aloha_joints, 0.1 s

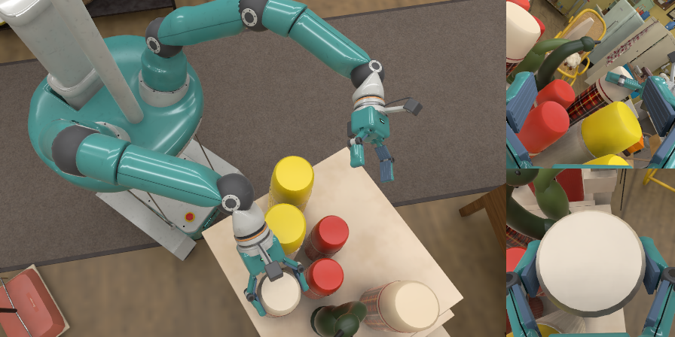R joints -18 38 66 114 -52 67, 718 -199 310, 71 -34 -61, -43 -90 0, 80. L joints 3 46 55 77 58 120, 733 92 370, 53 -85 0, -61 -38 69, 96. Torso joints 522. Camera 704 -261 1094, -22 29 -93, 81 58 -1
[0.053, 0.799, 0.968, 1.342, 1.005, 2.095, 1.00, -0.310, 0.660, 1.159, 1.987, -0.916, 1.161, 0.84, 0.522]

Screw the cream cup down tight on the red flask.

[0.051, 0.805, 0.955, 1.337, 1.005, 2.104, 1.00, -0.334, 0.759, 1.035, 1.958, -1.082, 1.273, 0.69, 0.522]
